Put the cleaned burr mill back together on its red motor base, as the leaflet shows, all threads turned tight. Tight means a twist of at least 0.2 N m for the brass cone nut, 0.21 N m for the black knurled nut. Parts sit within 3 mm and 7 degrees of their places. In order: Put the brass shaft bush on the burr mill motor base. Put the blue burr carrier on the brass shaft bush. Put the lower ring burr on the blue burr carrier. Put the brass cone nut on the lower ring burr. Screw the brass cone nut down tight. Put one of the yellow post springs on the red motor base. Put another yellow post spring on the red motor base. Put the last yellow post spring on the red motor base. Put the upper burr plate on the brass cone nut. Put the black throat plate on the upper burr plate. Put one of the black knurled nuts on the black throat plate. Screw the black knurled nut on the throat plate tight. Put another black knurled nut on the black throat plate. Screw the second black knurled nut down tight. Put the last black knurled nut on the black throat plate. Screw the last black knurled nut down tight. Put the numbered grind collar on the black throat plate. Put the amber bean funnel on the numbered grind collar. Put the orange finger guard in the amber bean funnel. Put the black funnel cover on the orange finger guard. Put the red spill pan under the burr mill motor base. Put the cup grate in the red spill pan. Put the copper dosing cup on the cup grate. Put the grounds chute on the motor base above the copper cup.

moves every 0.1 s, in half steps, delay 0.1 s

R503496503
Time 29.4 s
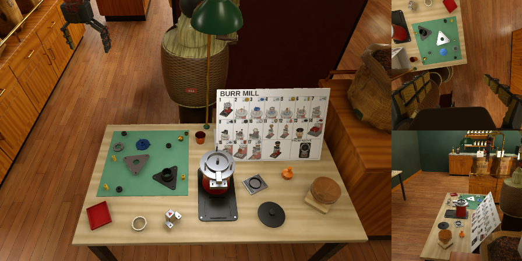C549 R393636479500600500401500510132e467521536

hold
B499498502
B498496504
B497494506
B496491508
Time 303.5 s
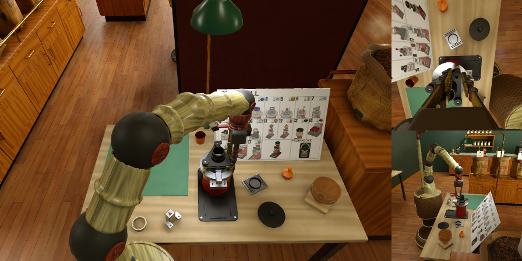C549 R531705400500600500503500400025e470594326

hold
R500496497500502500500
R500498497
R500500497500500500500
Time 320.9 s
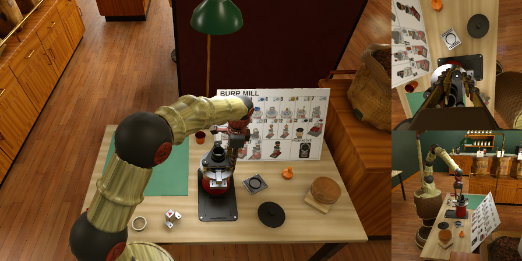C549 R531710400500600500496500400027e471595327

R500498497500500500500
hold
hold
R499498498500508500490
R499498498500522500500
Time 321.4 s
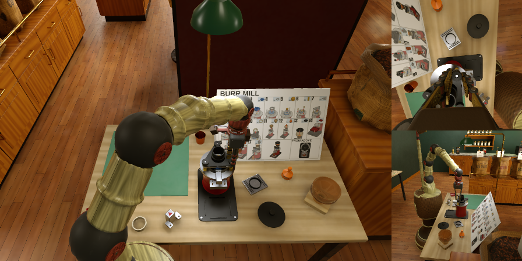C549 R531710400500600500496500400026e471595327

R499498498502550499500
R499498498502576499500
R499498498502592499500
R500498497500600500500
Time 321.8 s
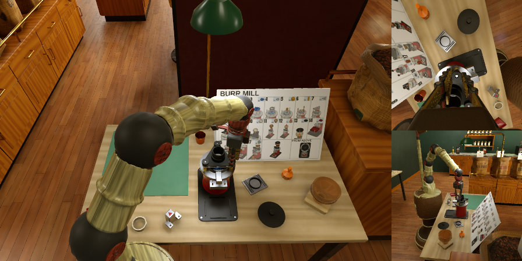C549 R531710400500600500463500407026e471595327

R500498497500604500500
R500498497502606499500
R500498497502606499500
R500498497502604499500
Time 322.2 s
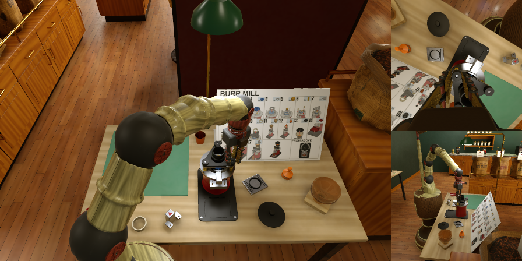C549 R531710400500600500409500458025e471595327

R500498497502598499500
R500498497502588499510
R500498497502562499507
R500498497502534499500
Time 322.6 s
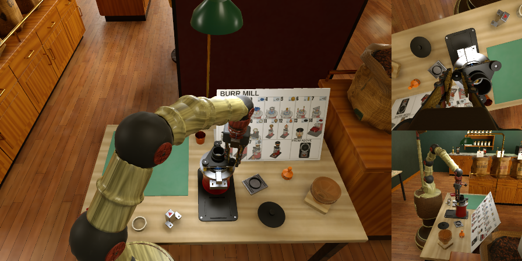C549 R531710400500600500404500528025e471595327

R500498497500506500500
R500498497499482498500
R499496498499452498500
R497494497500424500500
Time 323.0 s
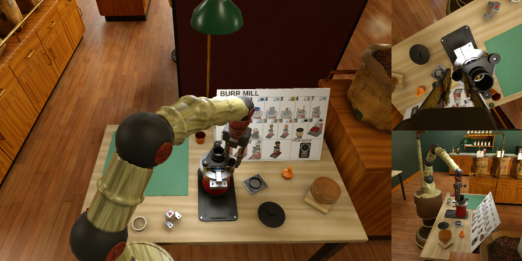C549 R531711400500600500407500536032e471596328

R497494497500406500500
R499496496500398500500
R500498497500396500500
R500498497500396500500
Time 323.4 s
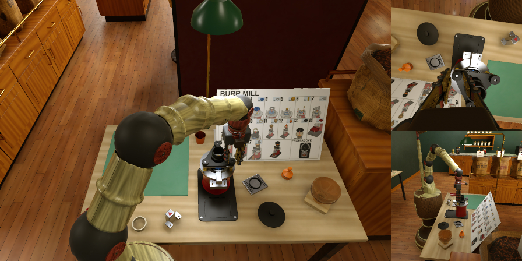C549 R531710400501600500404501473033e471595327

R499496498498396501500
R497496497498396501500
R500496497500402500500
R500496497501412502486
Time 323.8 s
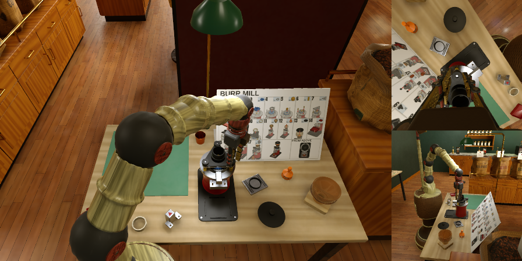C549 R531710400501600500441500419033e471595328

R499496496500438500500
R499498496500466500500
R499498498500494500500
R499496498500518500500
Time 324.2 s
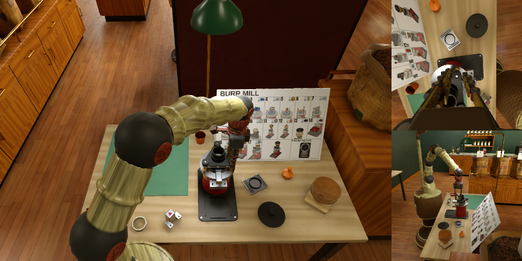C549 R531710400501600500494500400030e471595327

R499496498500548500500
R500496500500576500500
R500496500502594499500
R500496500502602499490
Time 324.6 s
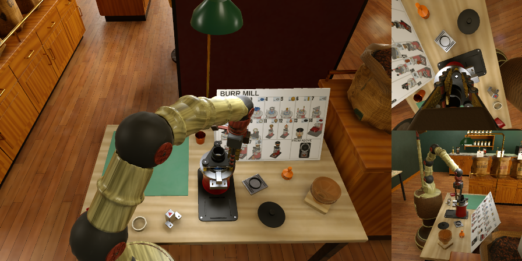C549 R531710399500600500464500407026e471595328

R500496500502606499500
R500496500502606499500
R500496500502606499500
R500496500502606499500
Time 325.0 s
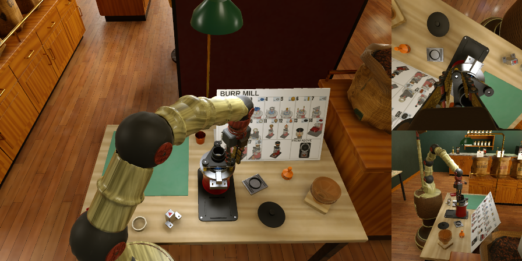C549 R531710400500600500410500457026e471596328

R500496500503600497500
R502496499503590497510
R502496499500564497507
R502496499500534497500
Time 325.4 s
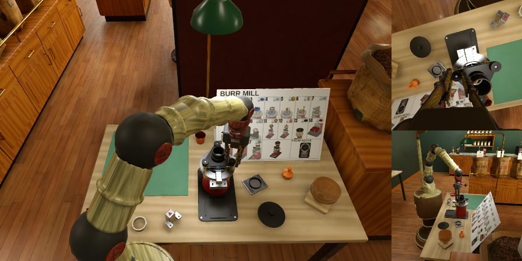C549 R531711400500600500404500527025e471595327

R502496499502506499500
R499496496500484500500
R497496497500454500500
R499496498500426500500
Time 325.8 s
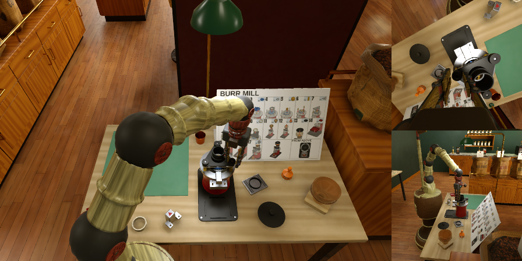C549 R531711400500600500408500538033e471595327

R499496498500406500500
R499496496500398500500
R499498496500396500500
R499498496500396500500
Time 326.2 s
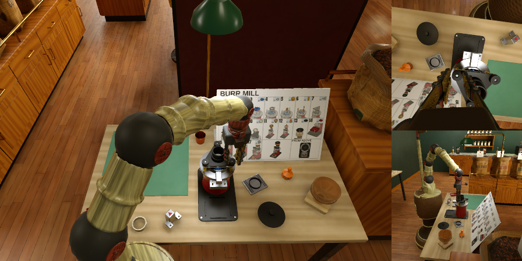C549 R531710400500600500404501474033e471595327

R499496498498394501500
R499496498498396501500
R500496497500402500500
R499498496500412500486
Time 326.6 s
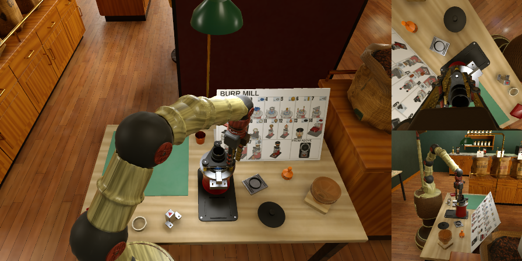C549 R531710400500600500441500419033e471595328

R499496496500438500500
R499496498500468500500
R500496497500494500500
R500498497500516500500
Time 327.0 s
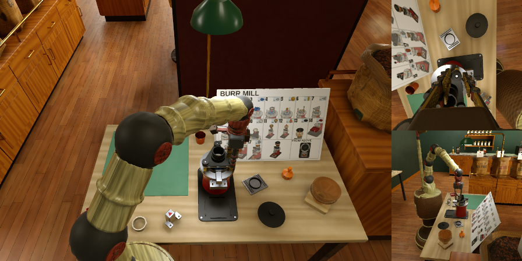C549 R531710400500600500493500400032e471595327

R499498498500548500500
R499498498502576499500
R499498498502594499500
R499498498502602499490
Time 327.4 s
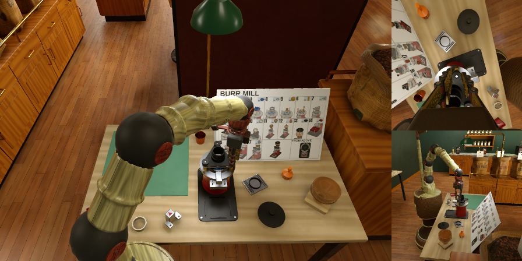C549 R531710400500600500463500407026e471595328

R499498498502604499500
R500498500502606499500
R500498500502606499500
R500498500502604499500
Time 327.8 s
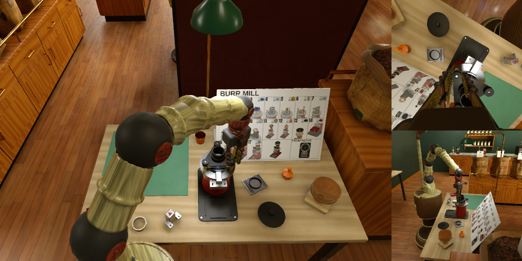C549 R531711400500600499409500458025e471596328

R500498500503598497500
R500498500503588497510
R500498500502562499507
R502498499502536499500
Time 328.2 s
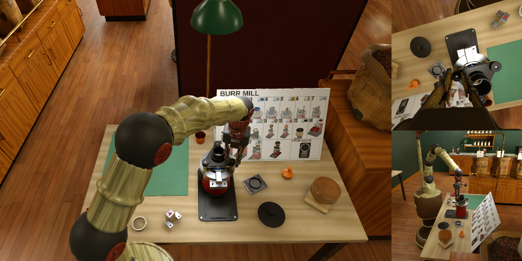C549 R531711400500600500404500527025e471596327

R502496499502516499500
hold
hold
R497496497
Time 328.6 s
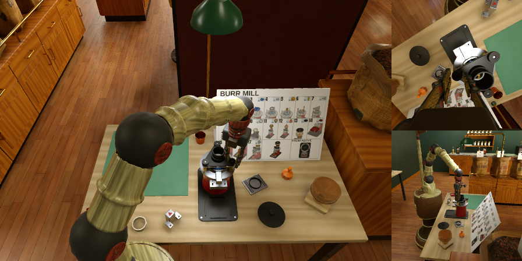C549 R531711400500600500410500543032e471596327

hold
hold
hold
R499496496500492500500
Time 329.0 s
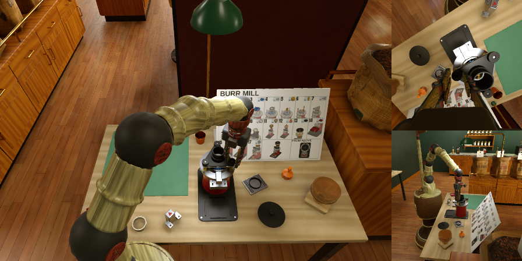C549 R531711400500600501410500543032e471595327

R499496496500478500500
R500496497500452500500
R499498498500424500500
R499498498500406500500
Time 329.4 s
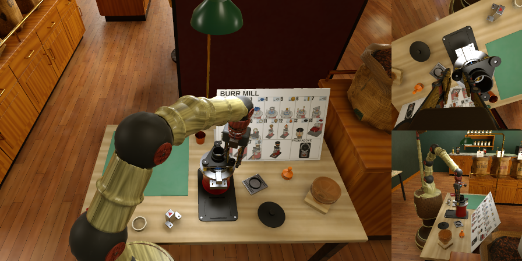C549 R531711400500600501403500526032e471595327

R497496497500400500500
R499496496500396500500
R500496497500394500500
R500496497498396501500
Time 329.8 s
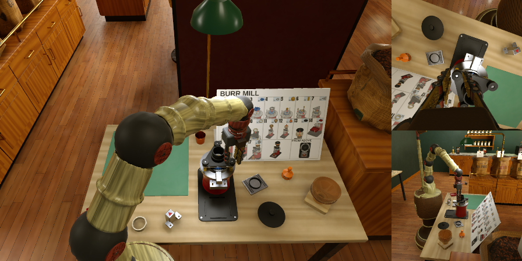C549 R531711400500600501410501456032e471595327

R500496497498396501500
R499498498500402500500
R499498498500412500486
R499496496500438500500
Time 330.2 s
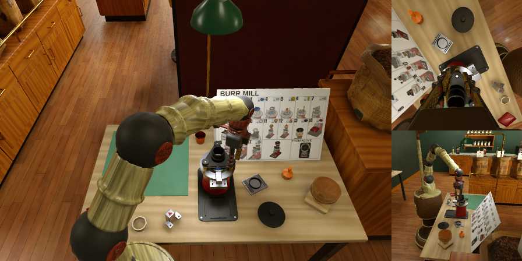C549 R531711400500600500465500406032e471596328

R499496496500466500500
R500496497500494500500
R499496498500518500500
R499496498502548499500
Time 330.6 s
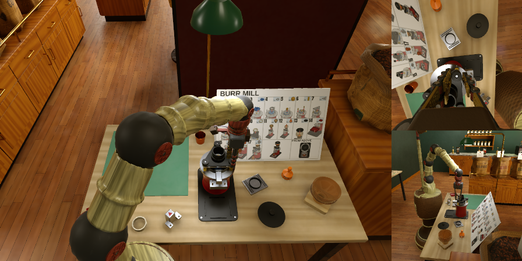C549 R531711400500600500494500400029e471596328

R499496498502576499500
R499496498502594499500
R499496498502602499500
R500496500502606499490
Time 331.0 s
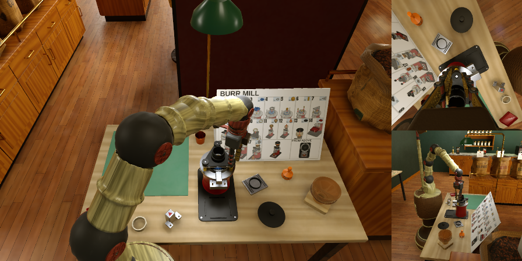C549 R531711400500600500447500415026e471595327

R500498500503606500500
R500498500503606500500
R500498500502604499500
R500498500502600499500
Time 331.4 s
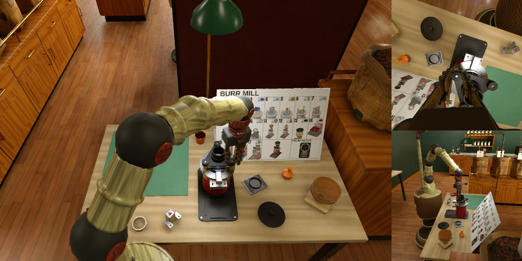C549 R531711400500600500403500476026e471596328

R500498500502590499510
R502496499502562499507
R502496499502534499500
R502496499502506499500
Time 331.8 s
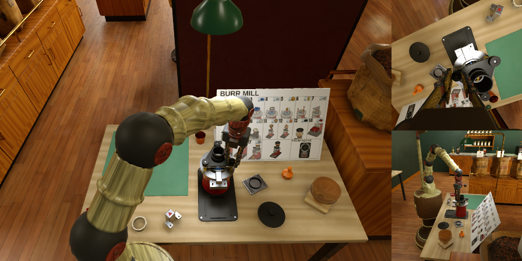C549 R531711400500600500407500536026e471596328

R499498496500484500500
R496496495500452500500
R497496497500424500500
R499496498500406500500
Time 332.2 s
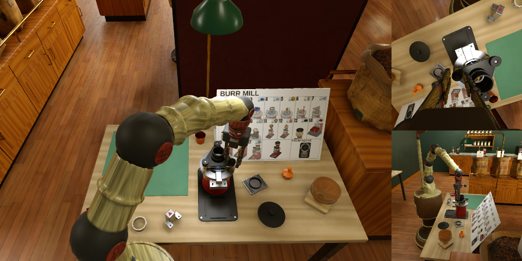C549 R531711400500600500403500526033e471596327

R500498497500400500500
R500496497500396500500
R499496496500396500500
R497496497500396500500
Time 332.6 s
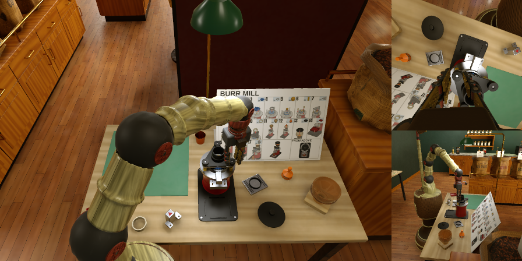C549 R531711400500600500410500456033e471596327

R497496497500396500500
R500496497500400500500
R500496497500412500486
R500498497500438500500
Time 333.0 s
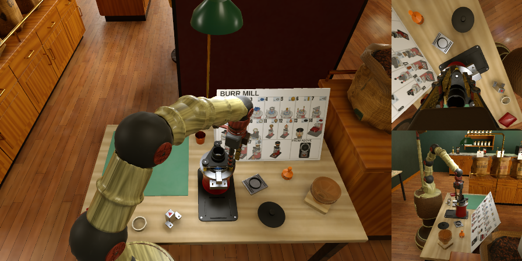C549 R531711400500600500465500406033e471595327

R500498497500468500500
R499496496500494500500
R497496497500516500500
R499496498500548500500
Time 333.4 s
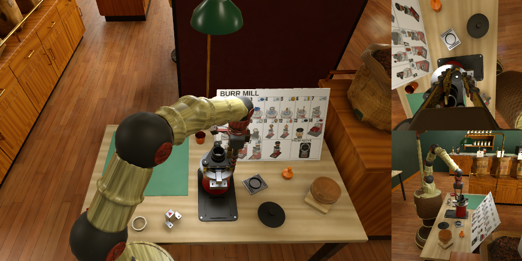C549 R531711400500600500493500400028e471595327

R499496498500576500500
R499496498502594499500
R500496500502604499500
R500496500502606499490
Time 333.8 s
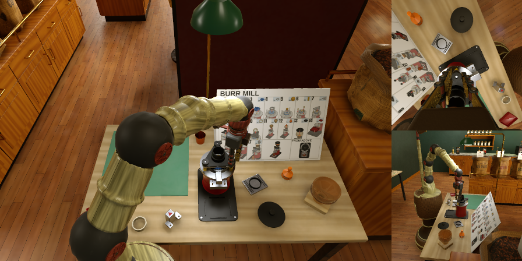C549 R531711399500600500448500415026e471595327

R500496500502606499500
R500496500502606499500
R500496500502604499500
R500496500502600499500
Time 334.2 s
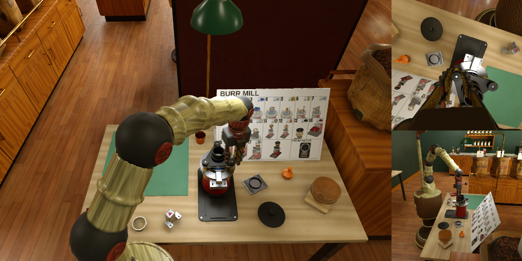C549 R531711399500600499403500476026e471596328

R500496500503590497510
R502496499503562497507
R502496499502534499500
R502496499500508500500
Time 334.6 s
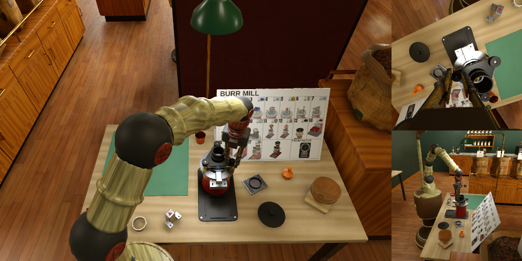C549 R531711400500600500407500536025e471596327

R502496499500484500500
R500496497502452499500
R497496497502424499500
R497496497500406500500
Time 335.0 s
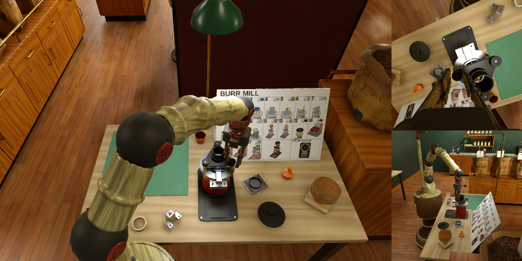C549 R531711400500600500403500526033e471596327

R497496497500400500500
R500496497500396500500
R499496496500394500500
R500496497498396501500
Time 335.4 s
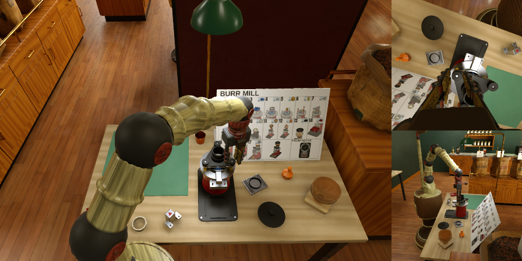C549 R531711400500600501410501456033e471595327

R499498498498398501500
R499498498500402500500
R499496496500412500486
R499496496500438500500
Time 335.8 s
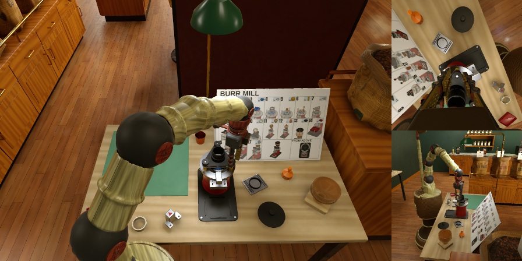C549 R531711400500600500457500410033e471596328

R500496497500464500500
hold
R499496498500496500500
hold
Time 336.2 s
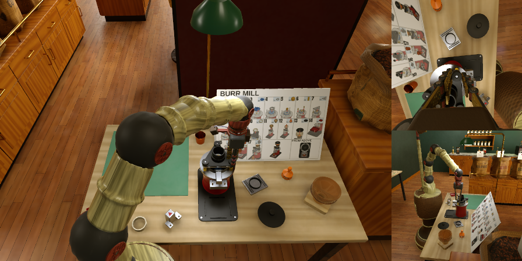C549 R531711400500600500496500400026e471596328

hold
hold
R499496498502500499490
hold
hold
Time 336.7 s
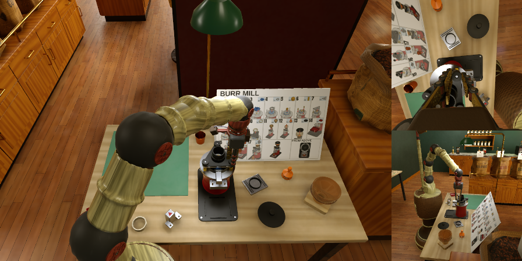C549 R531711400500600500496500400026e471596328

R499496498500508500500
R499496498500522500500
R499496498501550502500
R500496497503576500500
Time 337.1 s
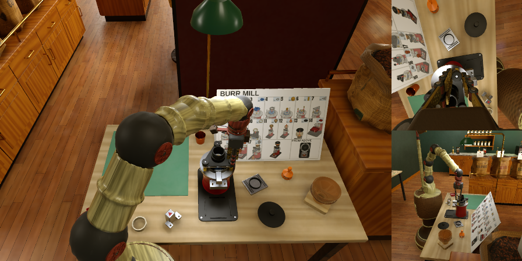C549 R531711400501600500485500401025e471596328

R500496497502594499500
R499496498502602499500
R499496498502604499500
R499496498502604499500
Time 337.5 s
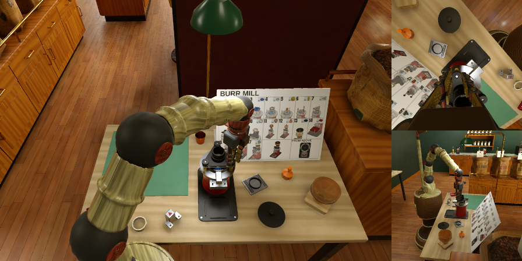C549 R531711400500600500432500427025e471596328

R499496498502604499500
R499498498502604499500
R499498498502600499500
R499498498502588499510
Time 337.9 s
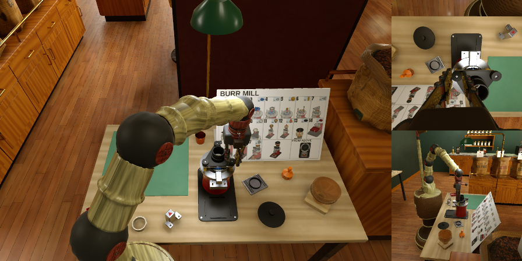C549 R531711400500600500400500504025e471596328

R499496498500562497507
R499496498500534497500
R499496498502506499500
R500496497502482499500
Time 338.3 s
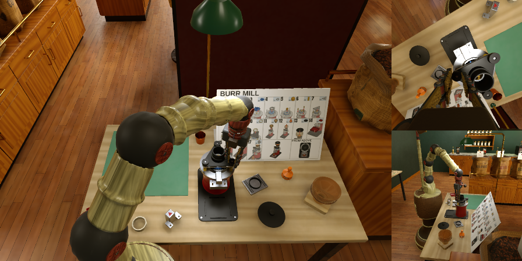C549 R531711400500600500409500542026e471596328

R500498497502452499500
R499498496500424500500
R499496496500406500500
R499496498500398500500
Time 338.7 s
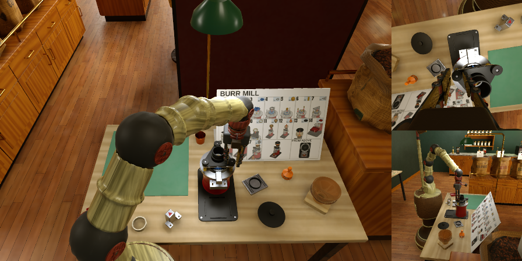C549 R531711400500600500400500502033e471596328

R499496498500396500500
R499496496500396500500
R499496496500396500500
R499496496500396500500
